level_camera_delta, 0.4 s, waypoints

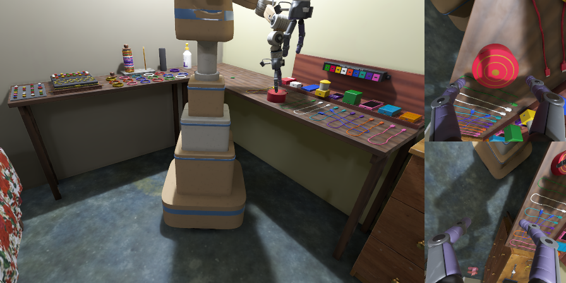R 280 110 854, 0 100 0, 65 0 76, 89, tips 0 -53 146, 0 53 146. L 358 334 1207, 19 98 -8, 39 -1 92, 111, tips 0 64 146, 0 -64 147. Base. Camera 1142, 1 49 87, 100 -3 0

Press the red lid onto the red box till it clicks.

R500500500500500500501t500500500i500500500 L500500502500500500501t500501500i500499500 B500500500
